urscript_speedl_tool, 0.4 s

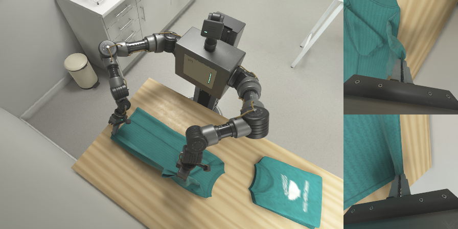R -365 1101 448, -36 74 -57, -43 -67 -60, 4. L 42 953 160, -15 96 -24, -43 -28 -86, 4. Base. Camera 1937, -1 89 46, 100 1 0

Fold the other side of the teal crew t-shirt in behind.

speedl(in_tool([0.000, 0.000, 0.001, 0.00, 0.00, 0.00]), a=5) # right
rq_move(255) # right
speedl(in_tool([-0.001, 0.005, 0.002, -0.01, 0.00, 0.00]), a=5) # left
rq_move(250) # left
set_base([0.000, 0.000, 0.000])
